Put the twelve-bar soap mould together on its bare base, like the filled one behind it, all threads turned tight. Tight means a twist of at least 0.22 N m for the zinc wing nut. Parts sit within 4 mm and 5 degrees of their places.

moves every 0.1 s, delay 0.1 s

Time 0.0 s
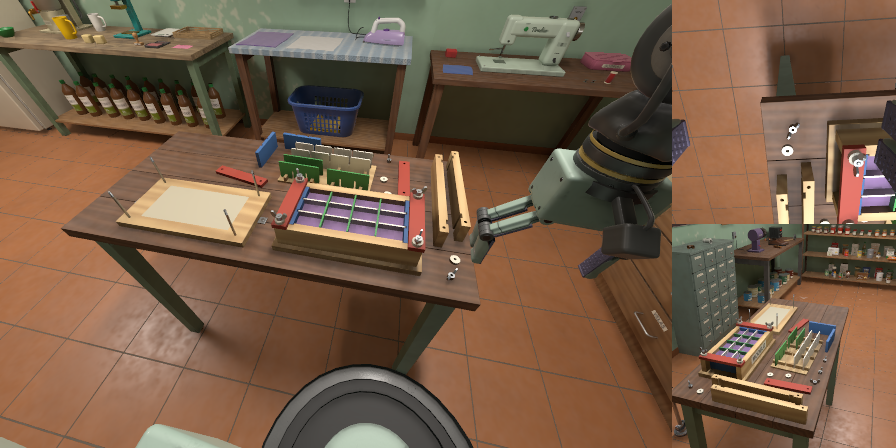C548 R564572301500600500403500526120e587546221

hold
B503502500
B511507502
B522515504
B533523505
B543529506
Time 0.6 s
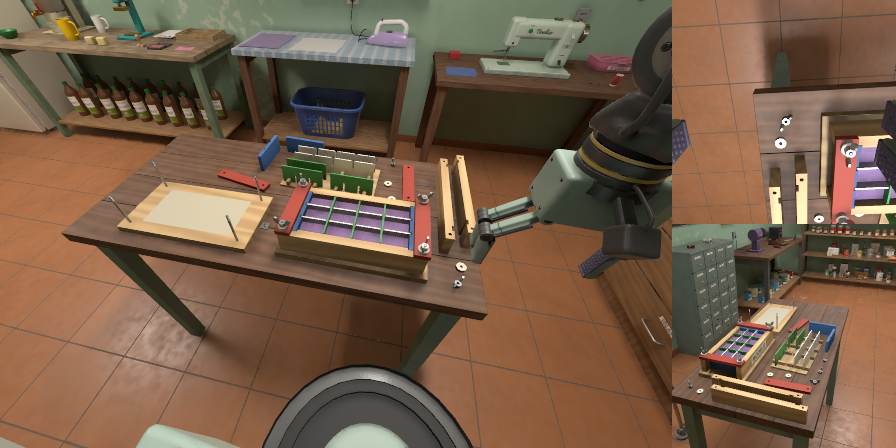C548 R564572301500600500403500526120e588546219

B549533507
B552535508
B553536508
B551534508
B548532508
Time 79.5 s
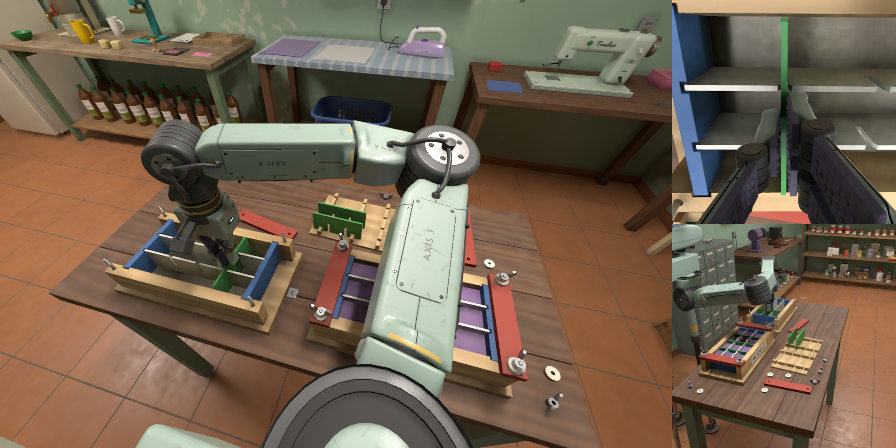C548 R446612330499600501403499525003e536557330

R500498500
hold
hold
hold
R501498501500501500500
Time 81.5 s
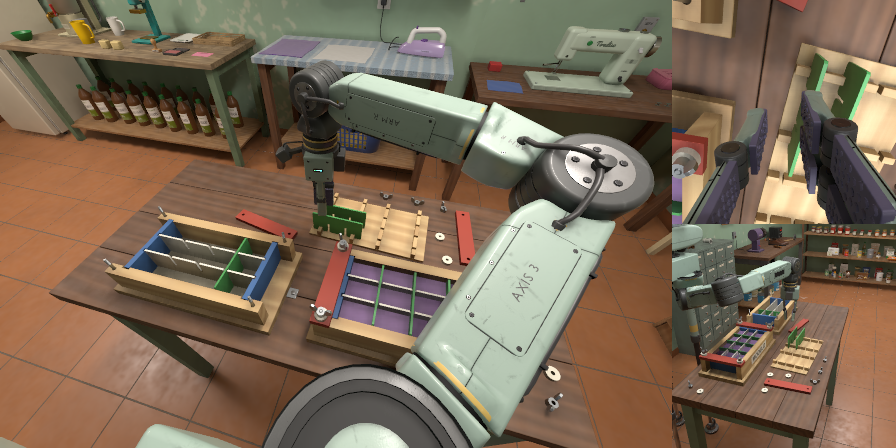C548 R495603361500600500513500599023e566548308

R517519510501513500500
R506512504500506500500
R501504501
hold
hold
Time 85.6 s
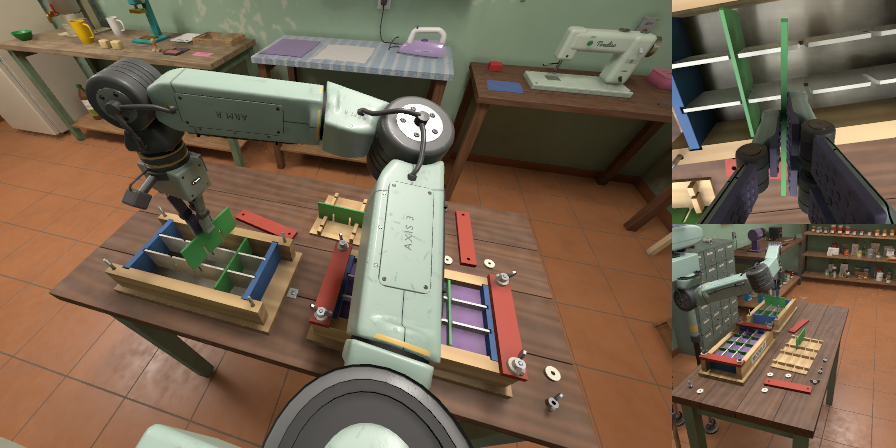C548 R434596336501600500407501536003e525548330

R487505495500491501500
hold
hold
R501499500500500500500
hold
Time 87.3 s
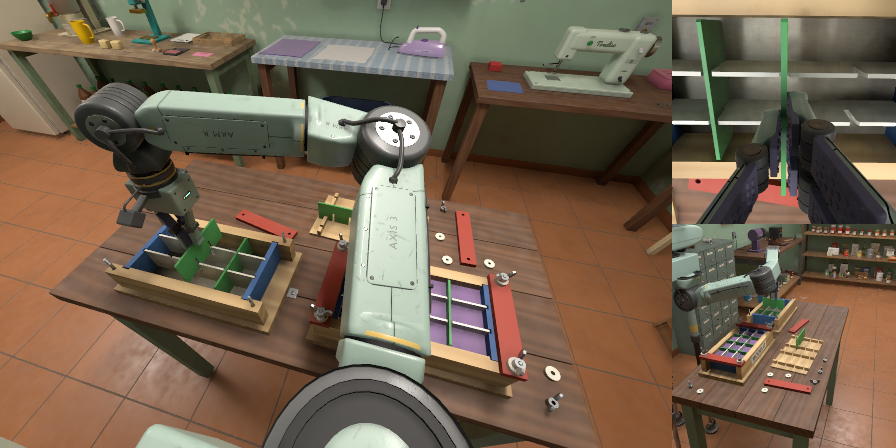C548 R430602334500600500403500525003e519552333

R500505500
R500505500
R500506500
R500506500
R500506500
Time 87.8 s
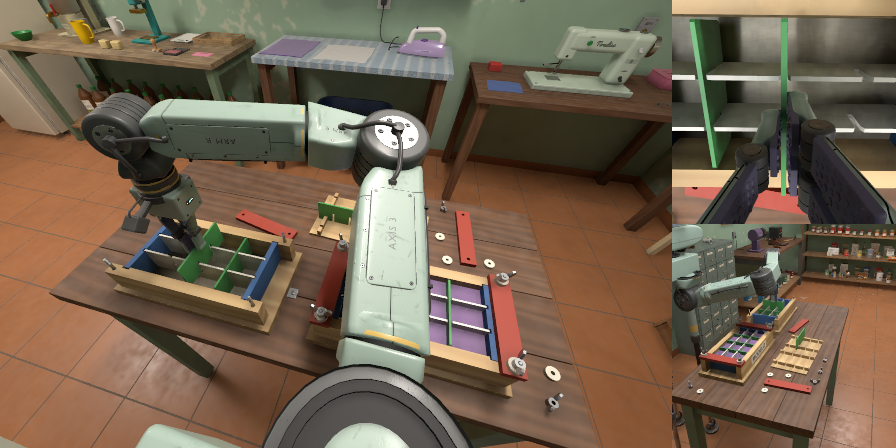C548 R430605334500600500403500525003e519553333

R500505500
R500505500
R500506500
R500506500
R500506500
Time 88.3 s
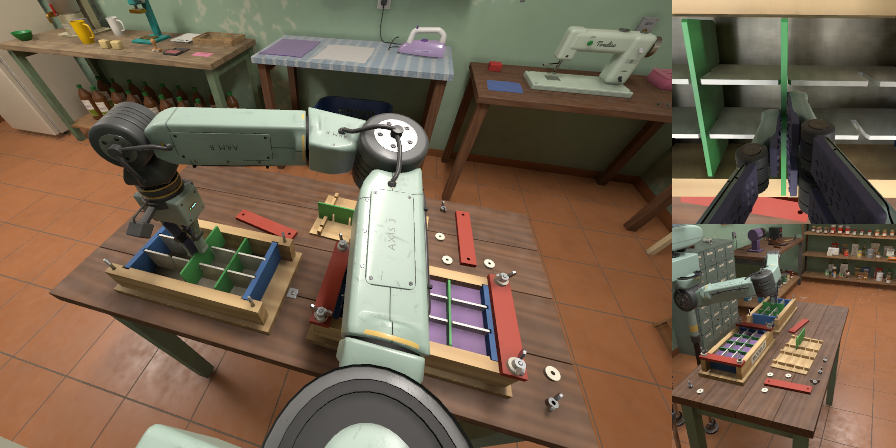C548 R430608334500600500403500525003e519554334

R500505500
R500506500
R500506500
R500505499
R500503499
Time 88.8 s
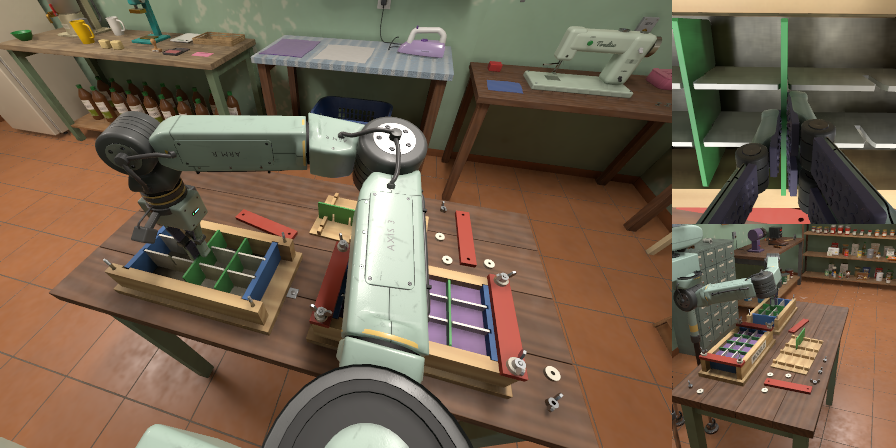C548 R430611334500600500403500525003e520556334

R500501500
hold
hold
R500499500500501500510
R500498500
hold
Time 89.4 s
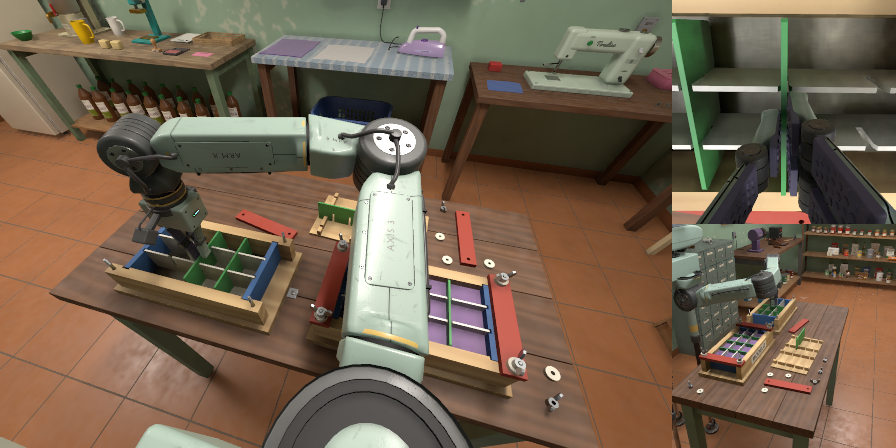C548 R430612334500600500403500525006e520556334

hold
hold
R508495504500504500500
R518489509500510500500
R530488516500518500500
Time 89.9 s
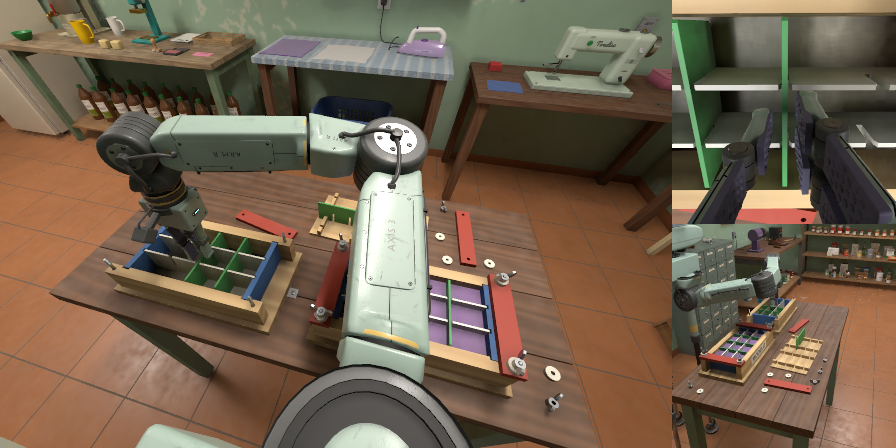C548 R431611335500600500404500527016e521556334

R539492521500525500503
R544495524500528500500
R547497524500529500500
R546498523499528499500
R546499524500528499500
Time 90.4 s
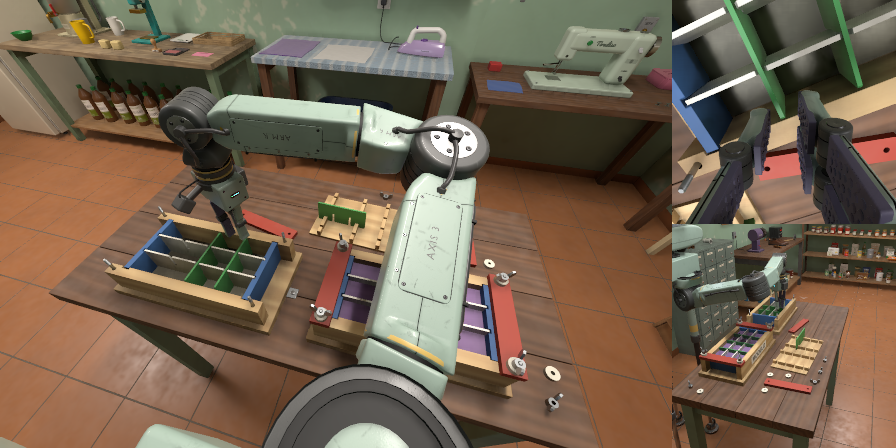C548 R451606346500600500424500565019e539553328

R546499525500528499500
R546500525500529500500
R546500525500529500503
R545500524500528500500
R546501524500528499500
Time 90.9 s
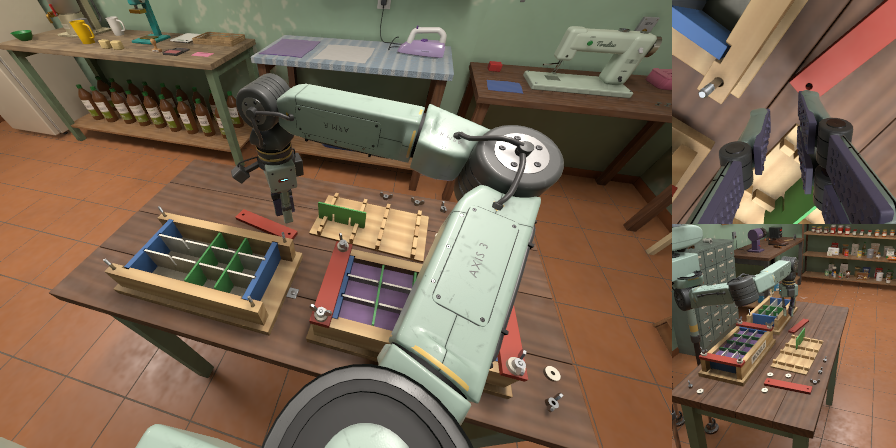C548 R475606359500600500467500594019e555551318

R546502524501528499500
R544503524501527500500
R542503523500526500500
R533505517500520500500
R523507512500514499500
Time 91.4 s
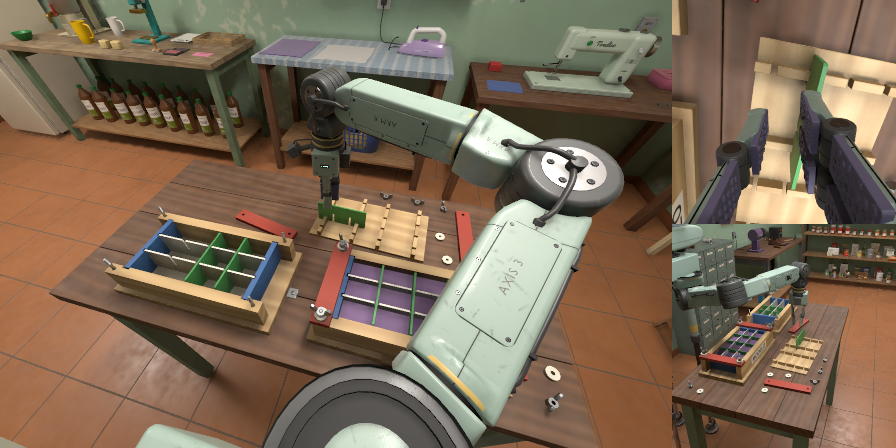C548 R498607371500600500517500599022e565551311

R511505505500507499500
hold
R500500500
R500500500501500500500
R500500500
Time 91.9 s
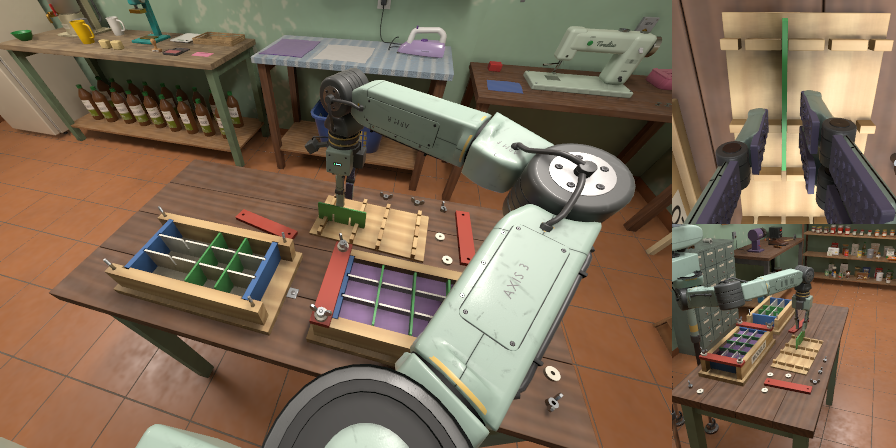C548 R505609374500600500530500595022e567552309

hold
R499501500
R499509500
R499517500
R500518500
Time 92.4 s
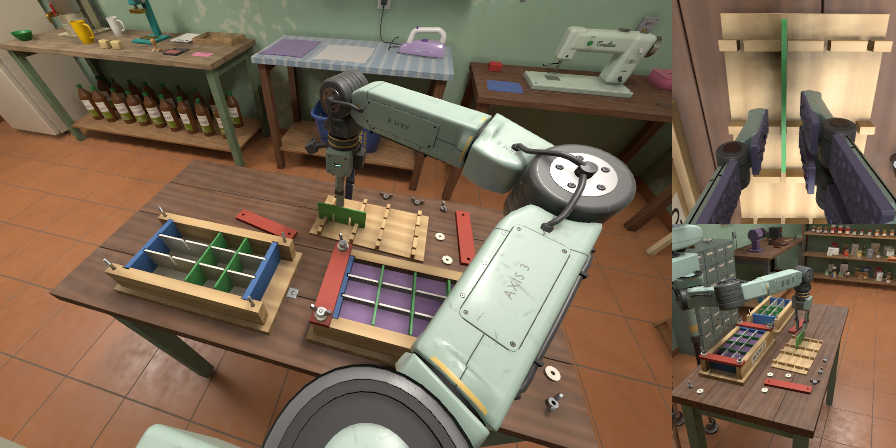C548 R505610375500600500530500595022e567552309

R500514500
R500508500
hold
hold
R500500500500500500478
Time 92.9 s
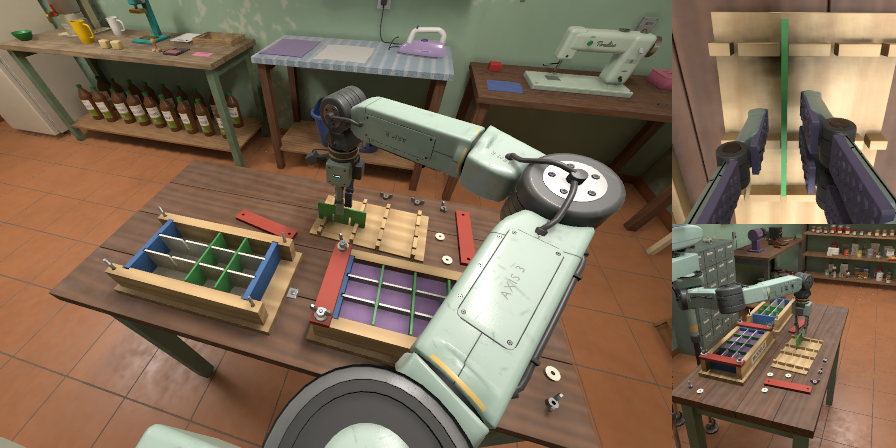C548 R504617375500600500530500595022e567555310

hold
hold
hold
hold
hold
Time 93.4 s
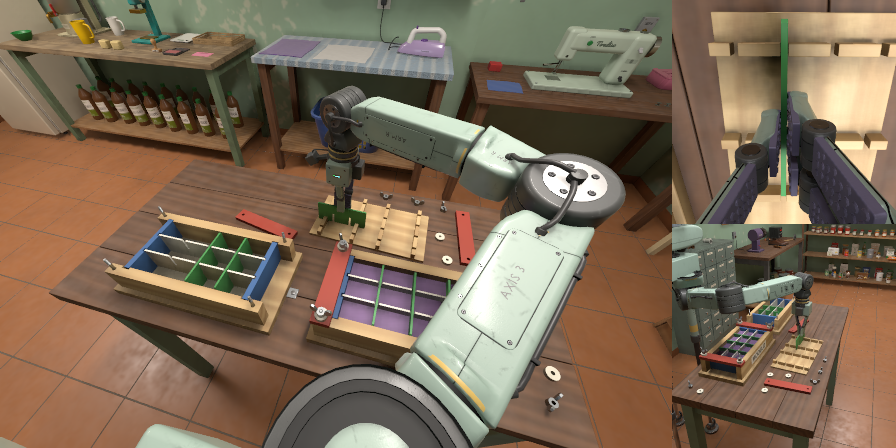C548 R504617375500600500530500595004e567555310

hold
hold
hold
hold
R500489500
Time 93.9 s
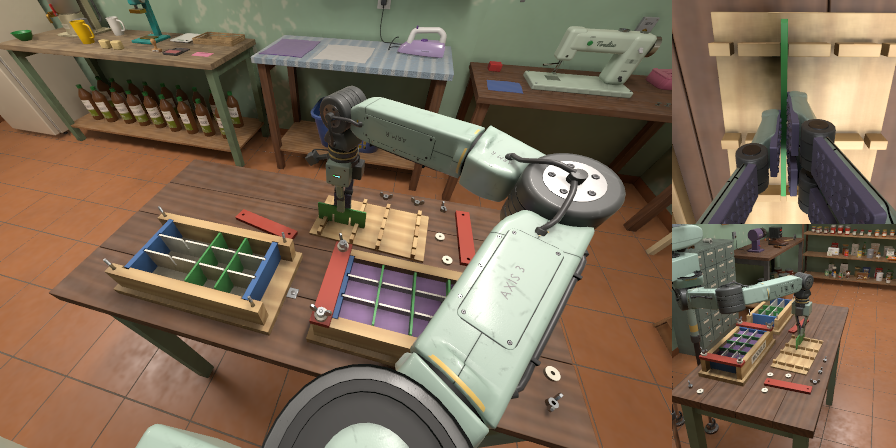C548 R504617375500600500530500595003e567555310

R499478500
R493467497500496500500
R484461494500492500500
R471465489499486500500
R461473485499480500500
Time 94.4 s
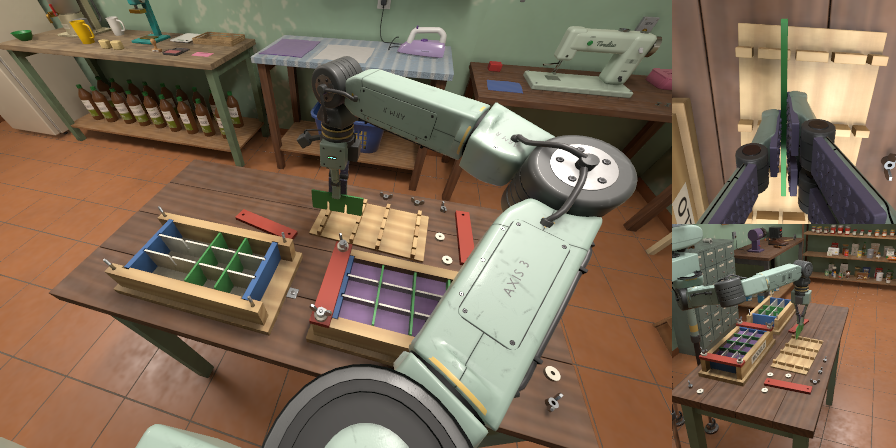C548 R500602373500600501523499597003e565549310

R454481482500476500500
R452487481500475500500
R450493480500475500500
R450496481500475500500
R451499481500475500500
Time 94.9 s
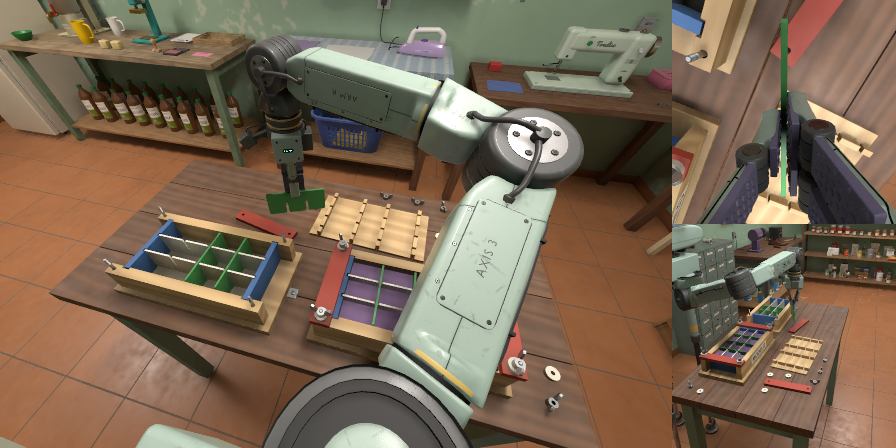C548 R475594363501600500479500598003e554545317

R451500481500475500500
R450500481499475501500
R449500480499474501500
R450500481500474501500
R450500480501474500500
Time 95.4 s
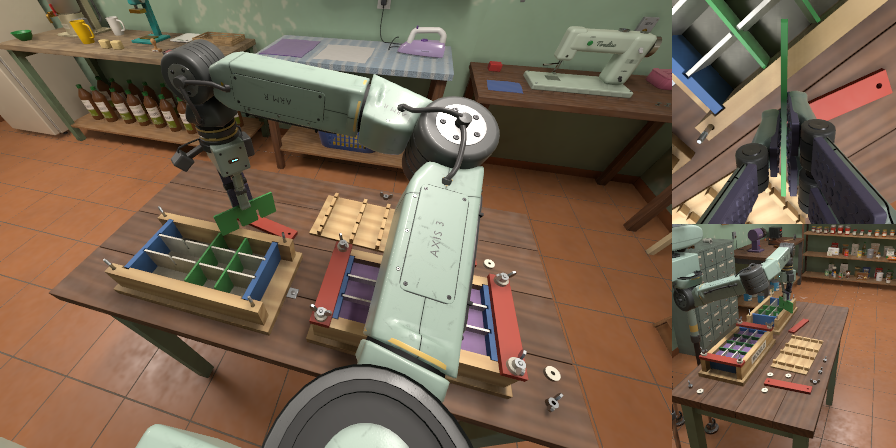C548 R449594352501600499437501577003e536546326

R450501481500475500500
R451502481500475500500
R451503481500475501500
R453504481500476501500
R462506485500481501500
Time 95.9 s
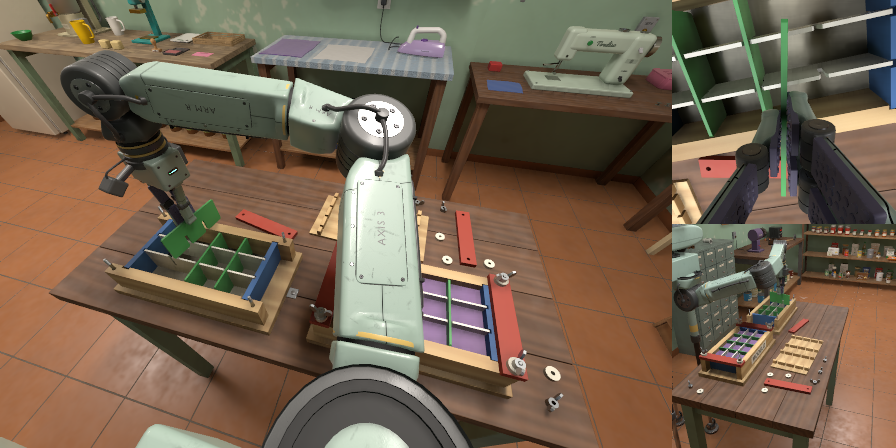C548 R423595342501600500409501541003e513548332

R474507490500486501500
R488504495500493501500
hold
R500500500
hold
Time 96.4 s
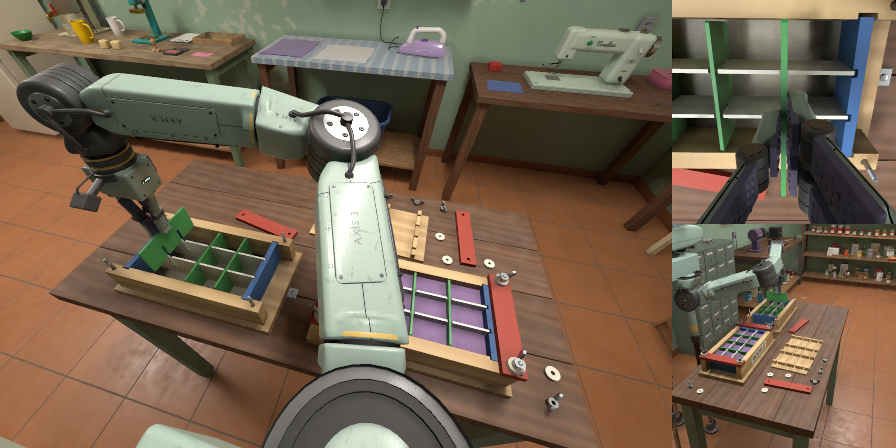C548 R413597338500600500403500524003e502550333

hold
R500500501
R500501501500501499500
R500503501
R500505500
R500506500
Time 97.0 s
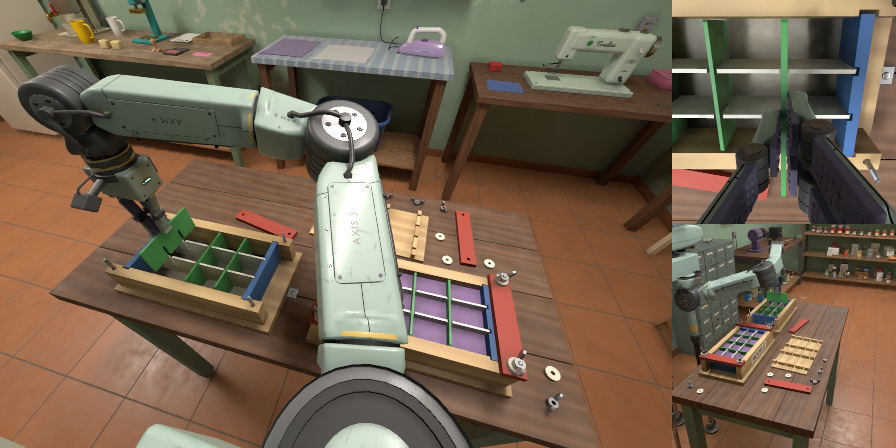C548 R413598339501600500403501526003e502550333

R500505500
R500505500
R500506500
R500506500
R500505500
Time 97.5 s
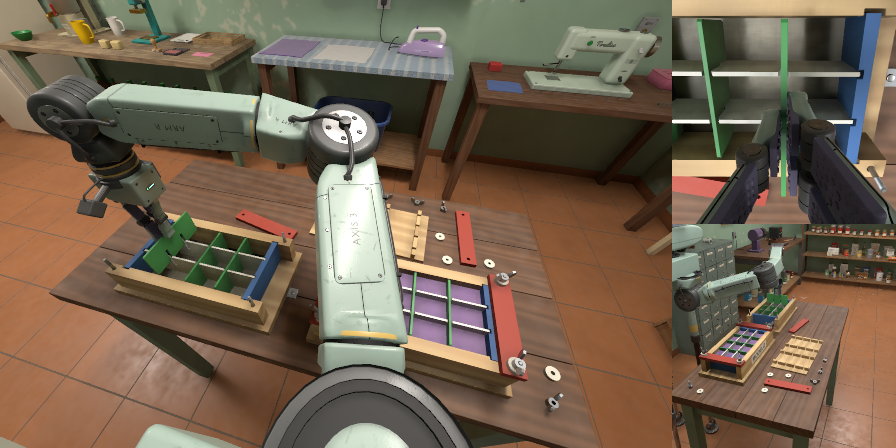C548 R413601339501600500403501525003e502551334

R501505500
R501505500
R500506500
R500506500
R500506500
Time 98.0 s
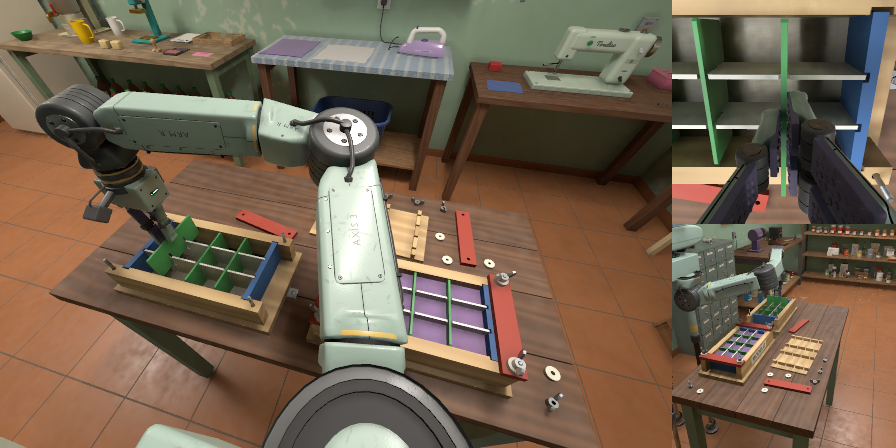C548 R413604339501600500403501525003e503553334

R500505500
R500505500
R500506500
R500506500
R500505500
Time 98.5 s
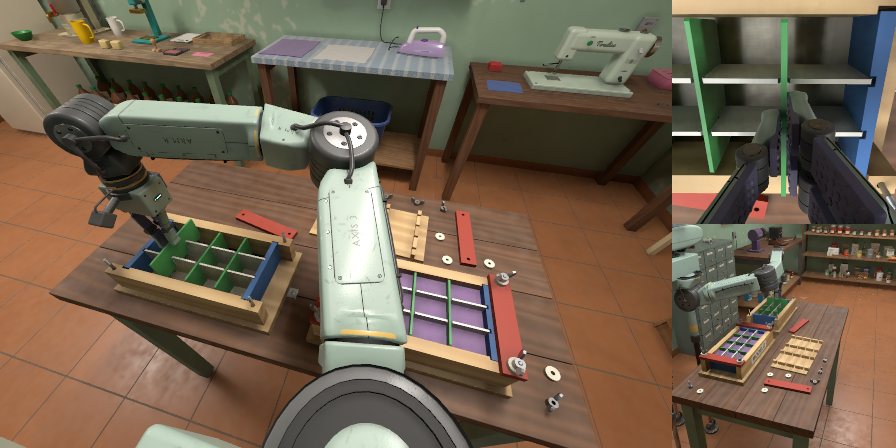C548 R414607339501600500403501525003e503554334

R500505500
R500506500
R500506500
R500505500
R500505500
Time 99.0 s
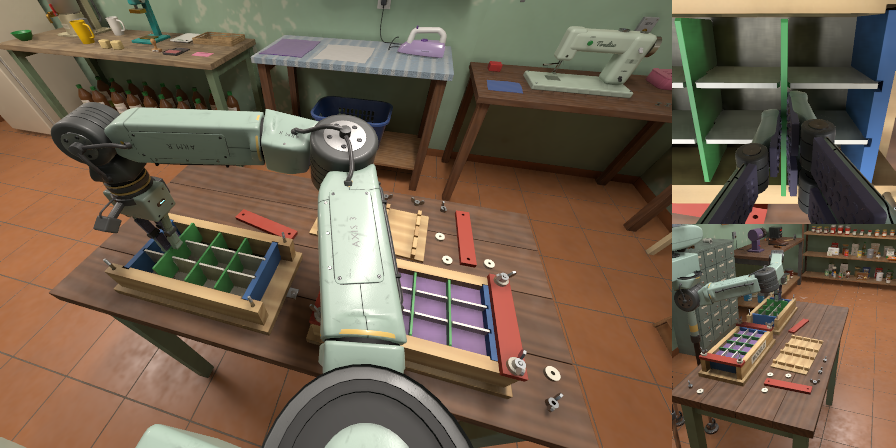C548 R413610339501600500403501525003e503556335

R500505500
R500503500
hold
hold
R500499500500500500510
hold
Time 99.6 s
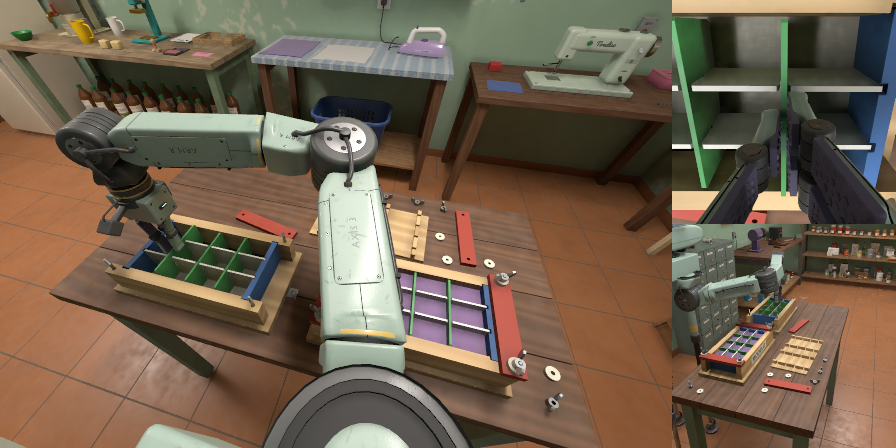C548 R413612339501600500403501525003e503556335

R500499500
hold
hold
hold
R505495504500506500500
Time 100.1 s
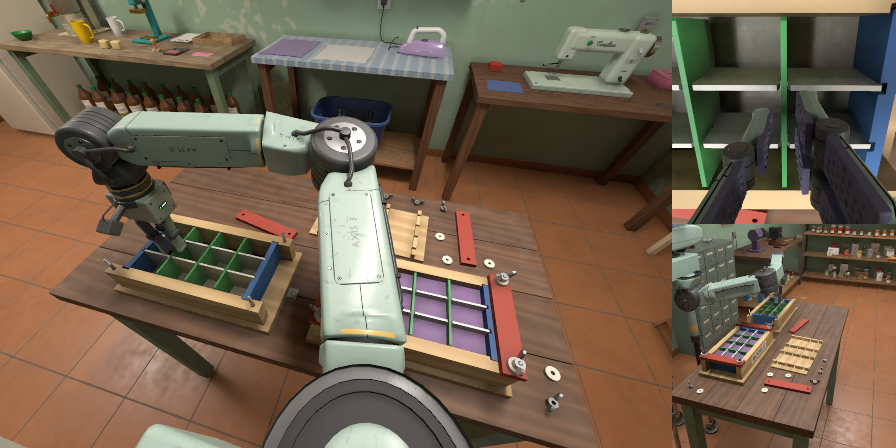C548 R413611339501600500403501525016e503556335

R511491509500514500508
R518491515500523500500
R523494519500529500513
R525497522500532500500
R525498522500532500508
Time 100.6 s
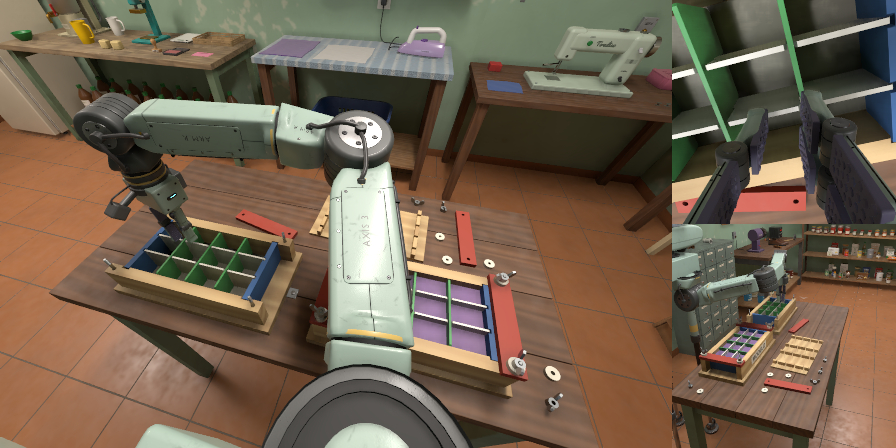C548 R420608344501600500415501553026e509554334

R525499521500532500500
R525499522500533500507
R525500521500533500500
R525500521500533500507
R525502522501533500500
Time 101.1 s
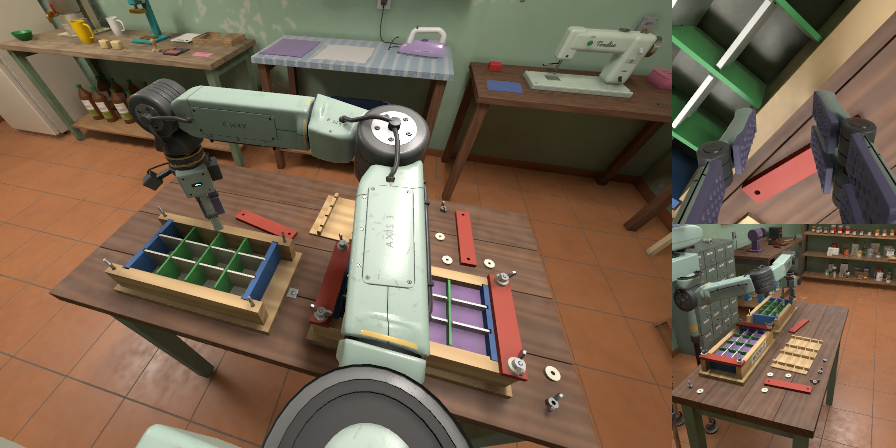C548 R433607356500600499460501592039e520551332

R525503522501532500507
R525507522500532500500
R524512521500532500506
R523521520500530500500
R520529517500526500500
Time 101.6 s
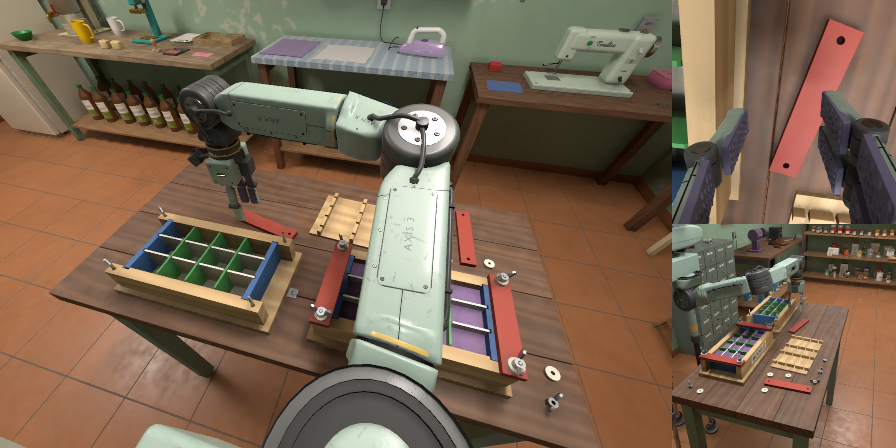C548 R447611367500600500519500598053e529550330

R514530511500518499500
R506524505500508500500
R501513501
R500504500501500500500
hold
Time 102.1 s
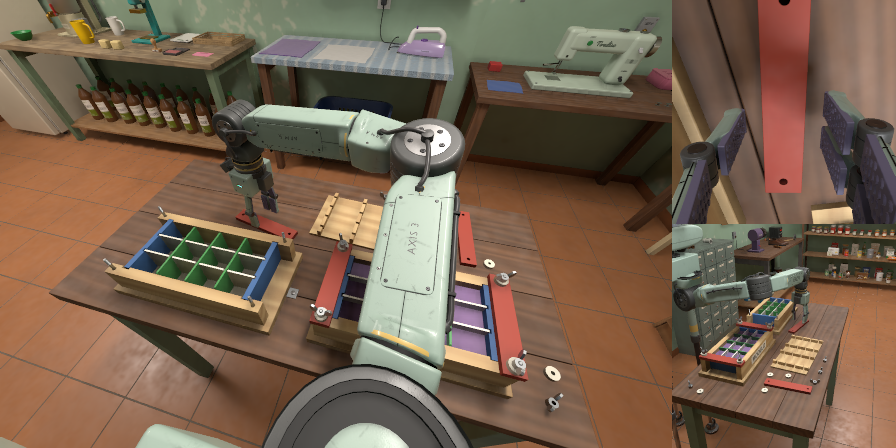C548 R453623373500600500545500589053e532555331

hold
R500509500
R500518500
R500521500499501500500
R500515501
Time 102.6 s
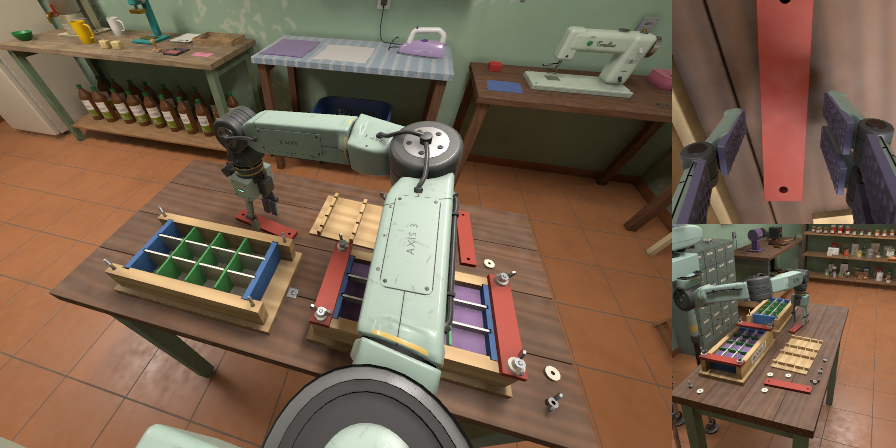C548 R453627372500600500545500589053e532557331

R500508500500500500500
hold
hold
R500500500500500500473
hold
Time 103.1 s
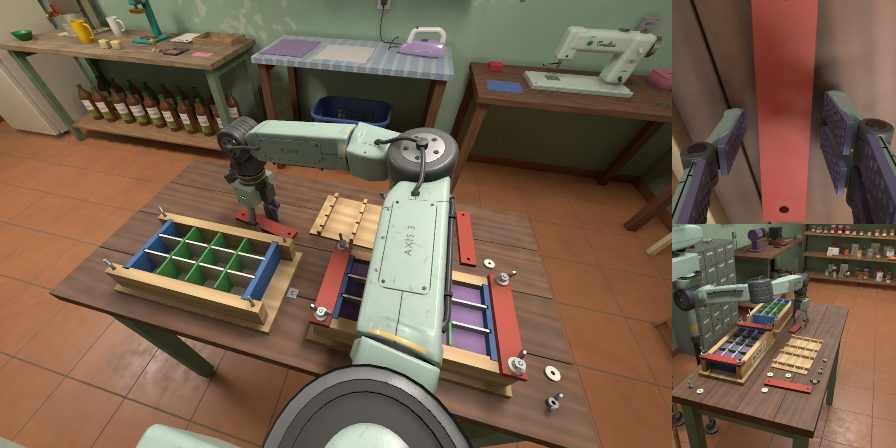C548 R453631372500600500545500589053e532559332

hold
hold
hold
hold
hold
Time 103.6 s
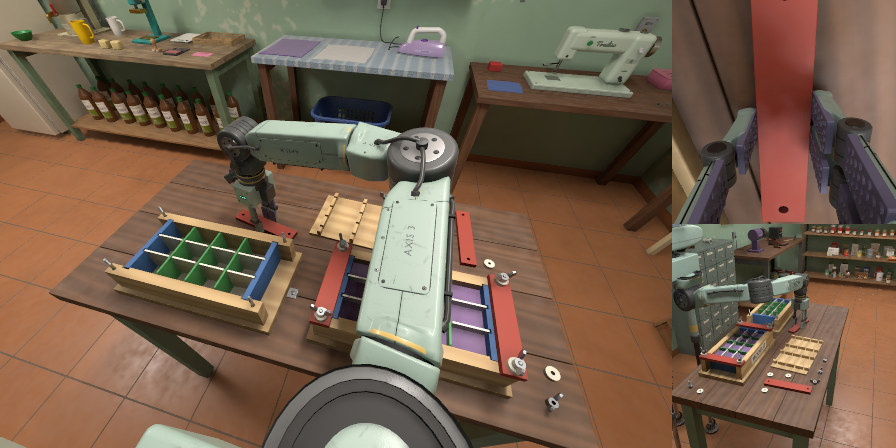C548 R453631372500600500545500589035e532559332

hold
hold
hold
R500489500
R498476500500501500500
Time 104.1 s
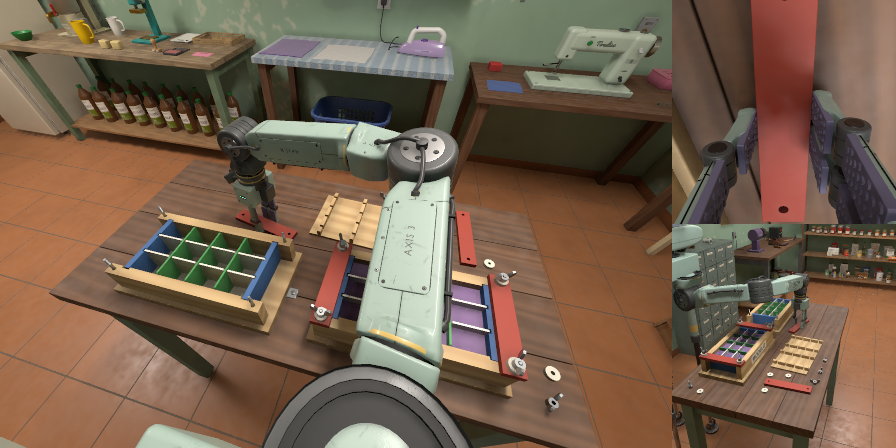C548 R453631372500600500545500589035e532559332

R494462498500504500500
R489454495500507500500
R482453491500511500500
R474457488500516500500
R466465485500521500500e473488502
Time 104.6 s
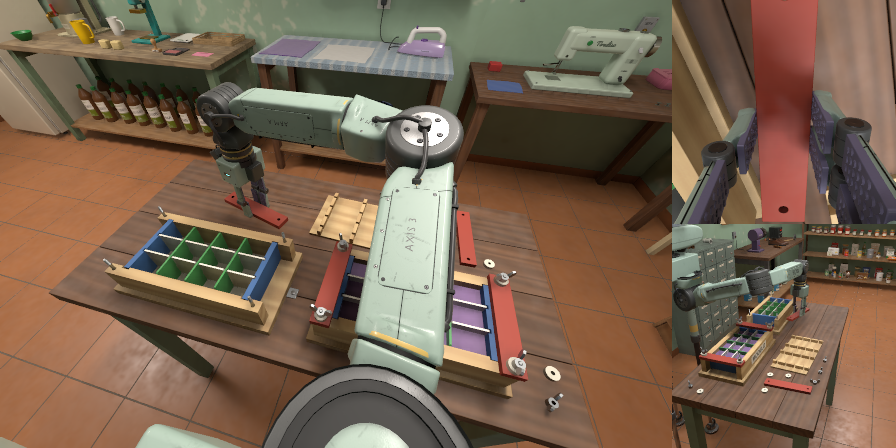C548 R448612371500600500554500584035e529549330

R461474482500525500500e469498506
R456483480500527500500
R454489479500528500500
R452494478500530500500
R453498479500530500500e461505502
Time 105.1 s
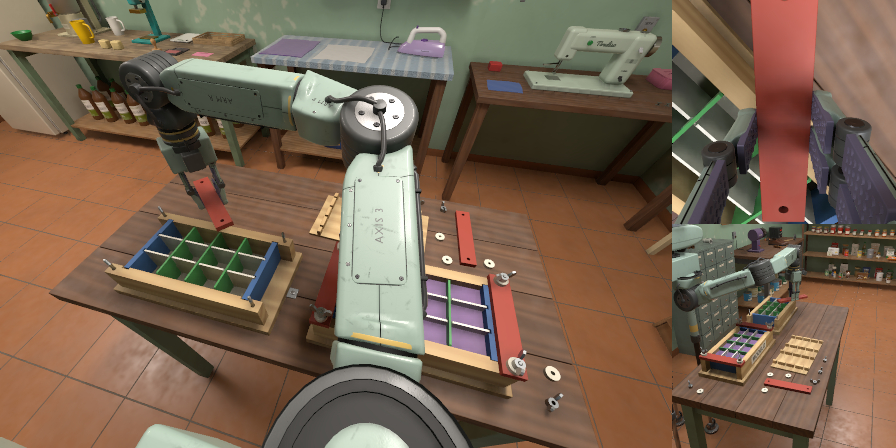C548 R427599361501600500586500552035e512544331

R453501478500530500500e460509502
R452503478500530501500
R453502479501530500500
R456504479500529500500
R465506484500523501500
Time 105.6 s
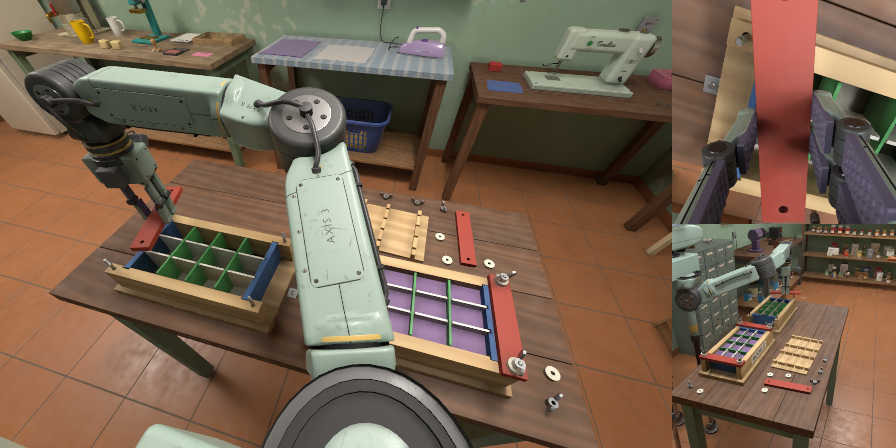C548 R402599349501600500600499500035e490545330

R477507490500515501500
R489505495500508501500
hold
R500500500
R500499500
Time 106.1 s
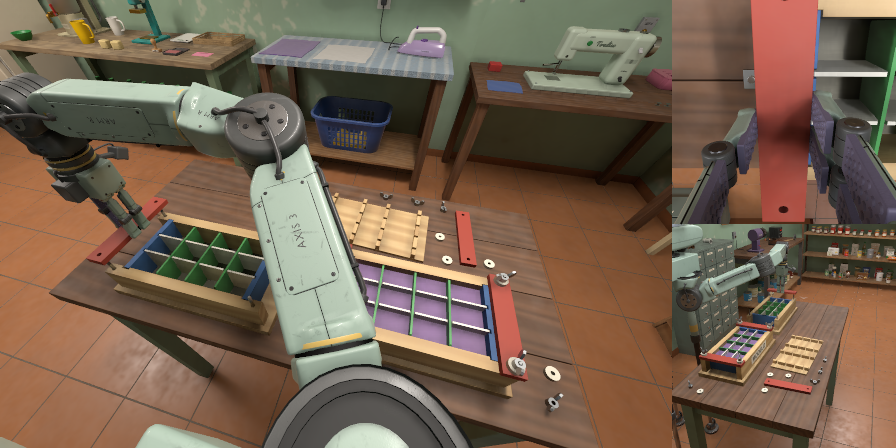C548 R391602344500600500597500475035e480546328

hold
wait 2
R500500499
R500501499501500499500
R500503500
R500504500
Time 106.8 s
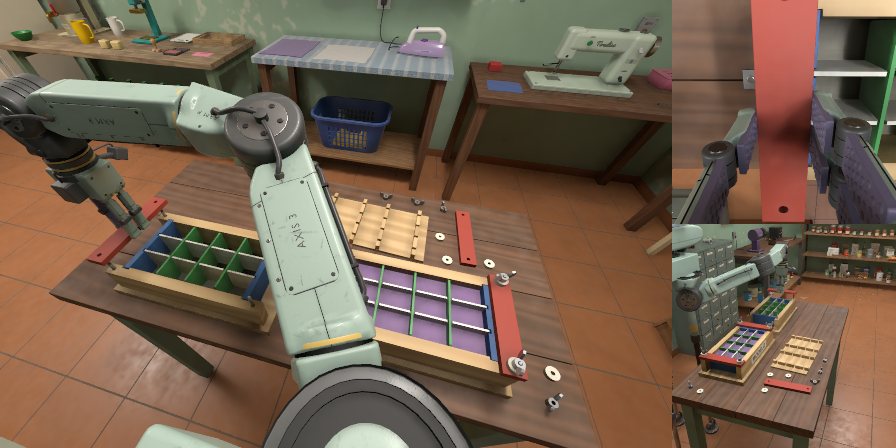C548 R391602344501600501597499475035e480545328

R500505500
R500505500
R500505500
R500504500
hold
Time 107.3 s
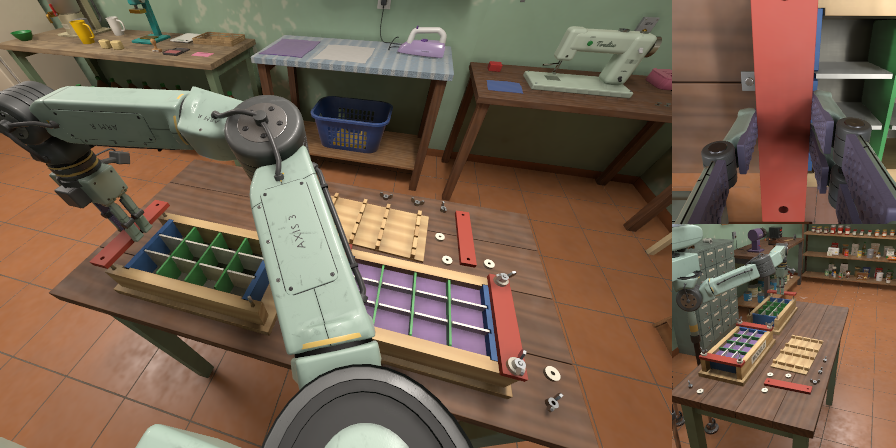C548 R391605344501600501597499475035e480546328

hold
hold
R500508500
R500515500
R500516500
R500511500
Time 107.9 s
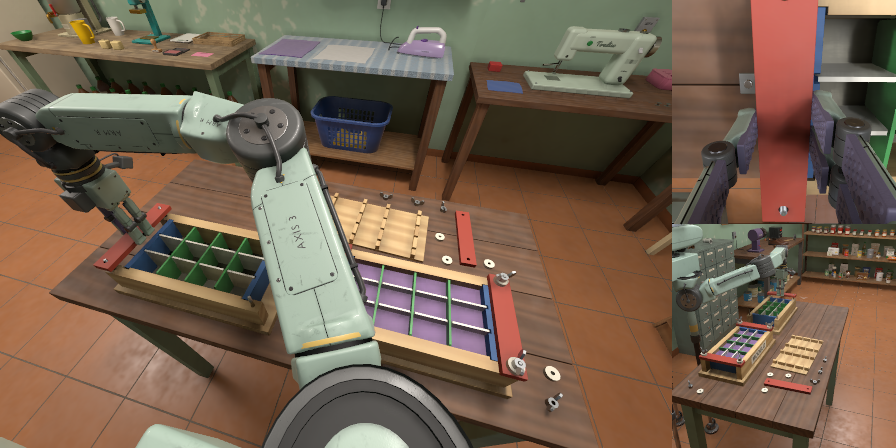C548 R391608344501600501597499475035e480548328

R500505500
hold
hold
R500500500500499500515
hold
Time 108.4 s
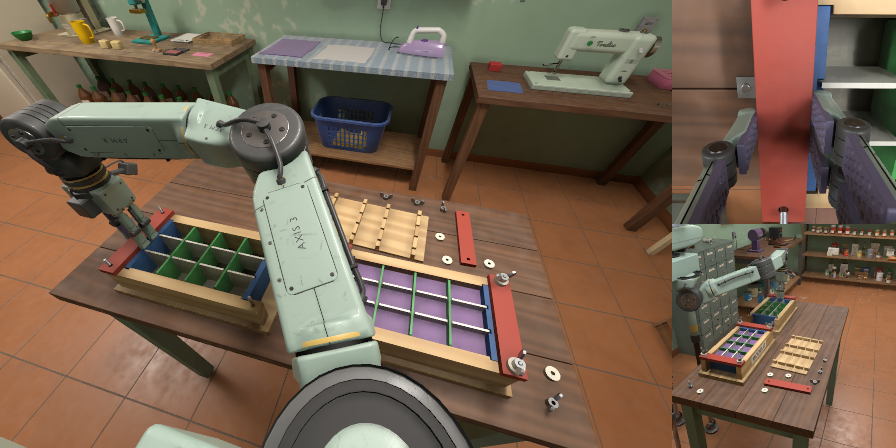C548 R391611344501600500597499475035e480549329

R500500500500500500500
hold
hold
hold
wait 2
R505489500
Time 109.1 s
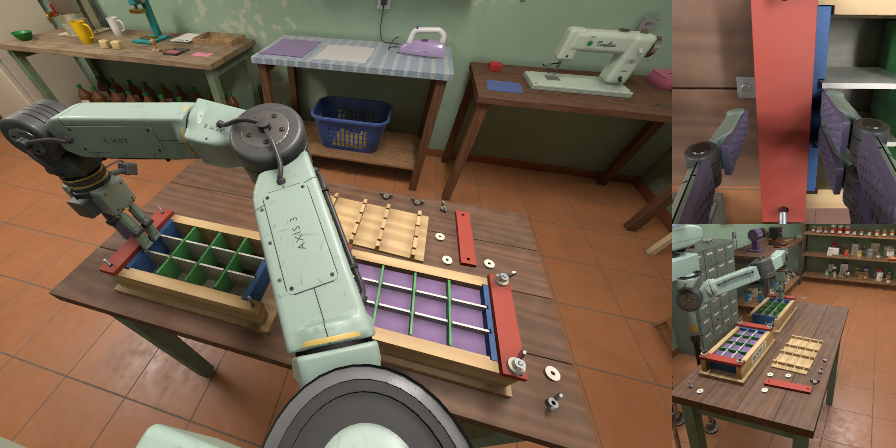C548 R391611344501600500597499476050e480549329

R513478501
R529473503
R543478504e542493506
R553483506e552501508
R556490506e554503506
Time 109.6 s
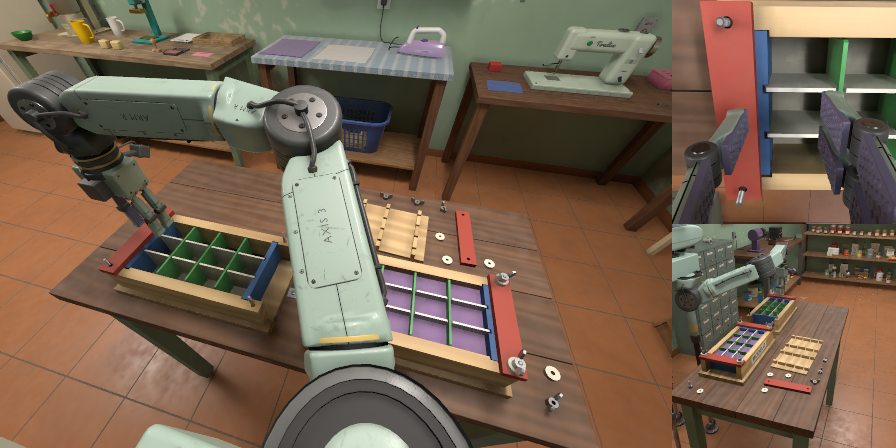C548 R405600345500600501597500476050e491544330

R557494506e555498501
R556496505
R556498505
R557500506
R558500506
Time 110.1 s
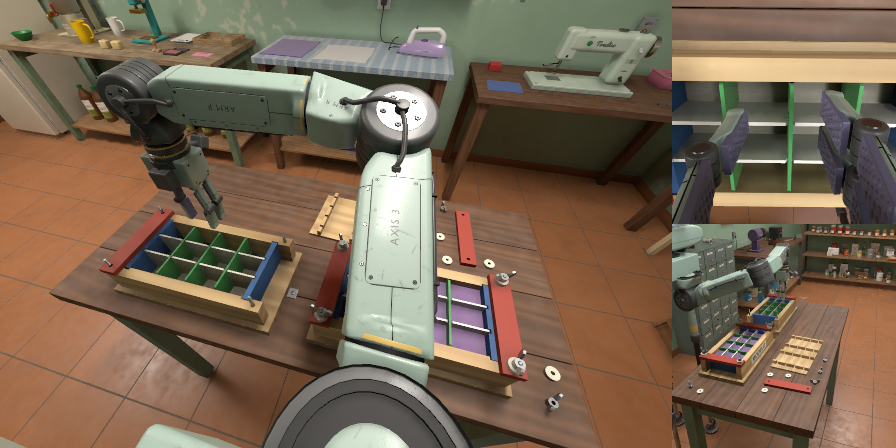C548 R434598348500600501597500476050e520544330

R557500505
R555500505
R557500505
R555500505500499500500
R556500506e542510477
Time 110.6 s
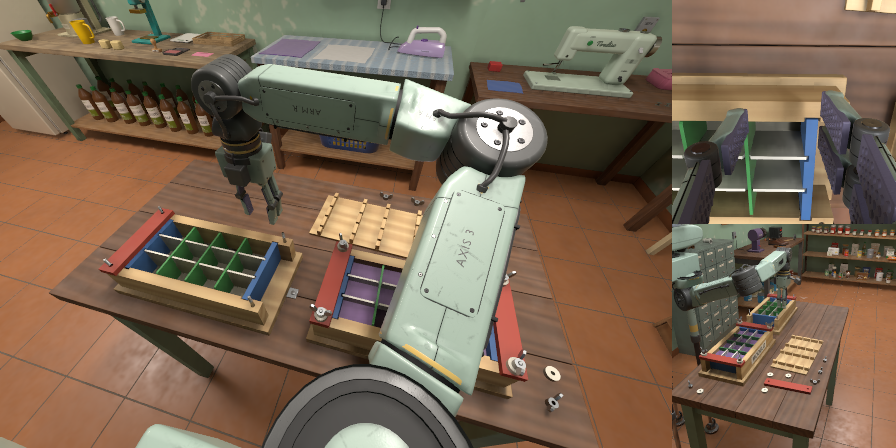C548 R464598351500600501597500476050e546545321

R556500506
R557500505499500499503
R556500505
R555500505
R555500506
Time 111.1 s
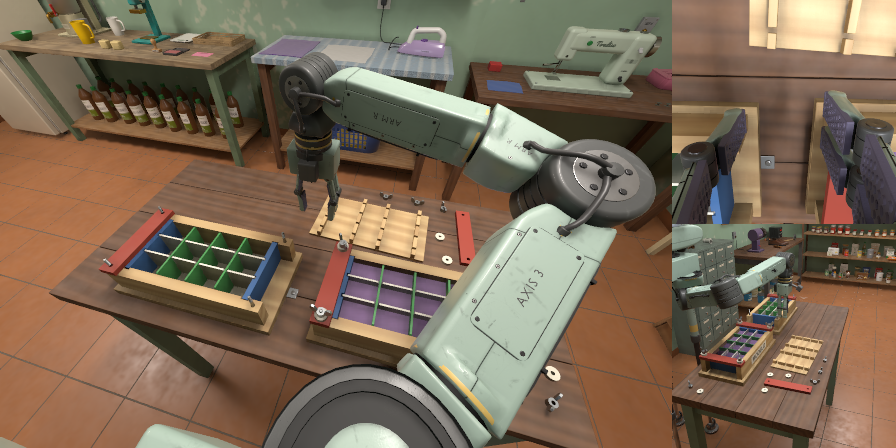C548 R494598354500600500597500476053e568549307

R556500505
R555500505
R555500505e520511474
R556500506e518509474
R556500505500499499500e513494472
